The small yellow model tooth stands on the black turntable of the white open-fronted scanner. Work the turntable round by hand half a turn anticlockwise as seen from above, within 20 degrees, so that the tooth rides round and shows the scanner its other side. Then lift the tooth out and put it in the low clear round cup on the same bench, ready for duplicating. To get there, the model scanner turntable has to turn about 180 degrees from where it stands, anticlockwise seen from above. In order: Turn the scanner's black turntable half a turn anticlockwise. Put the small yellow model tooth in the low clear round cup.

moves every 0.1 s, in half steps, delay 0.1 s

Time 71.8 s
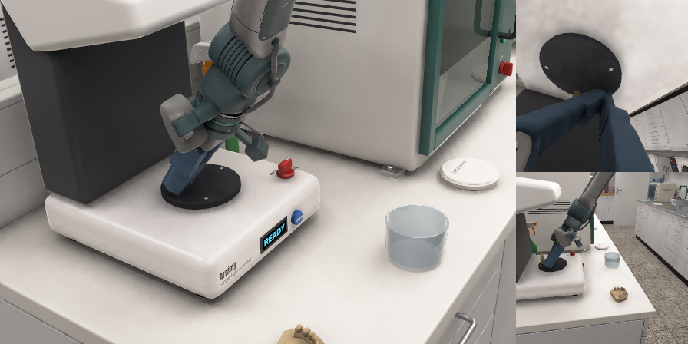C528 R463616462452583529449500414000e518494383

R520500488
R530500484
R538502485
R542500489
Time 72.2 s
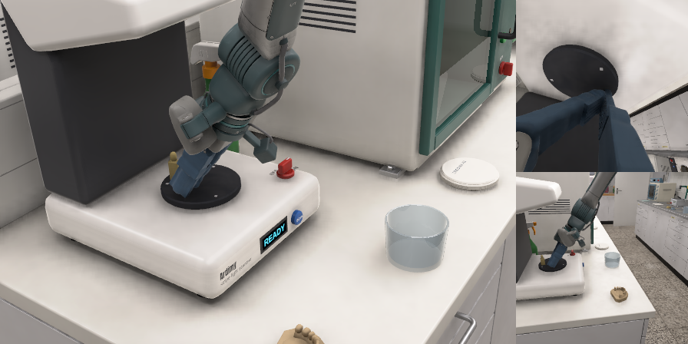C528 R468616460452583529449500414000e521491383

R543500497
R540502505
R539502511
R534502516
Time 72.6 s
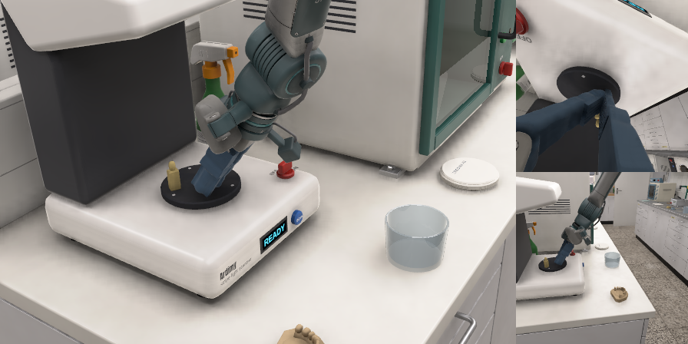C528 R474616461452583529449500414000e524490383

R532500520
R527500526
R521500529
R516500534
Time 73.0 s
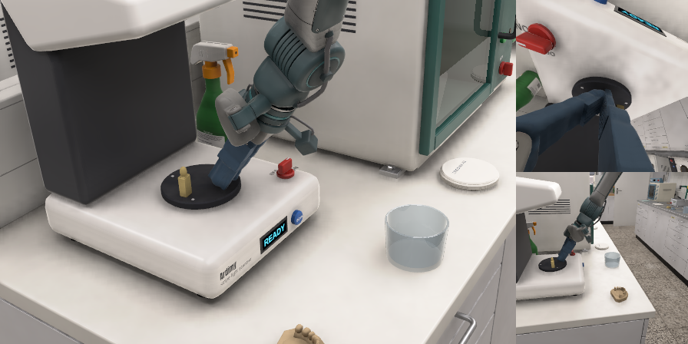C528 R480616466452583529449500414000e529493386

R508502535
R501502536
R494500535
R488500535
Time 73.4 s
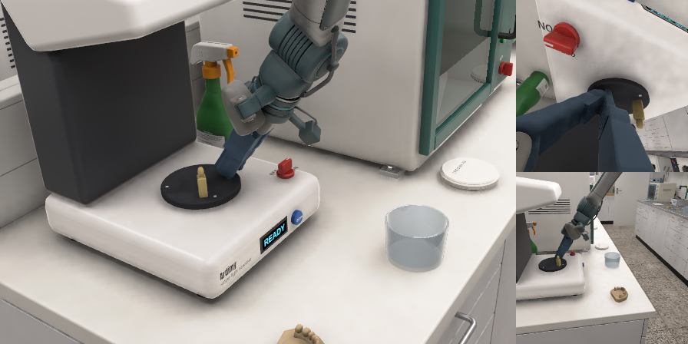C528 R481616473452583528449500414000e530497387

R484500532
R481500524
R482500516
R485498508
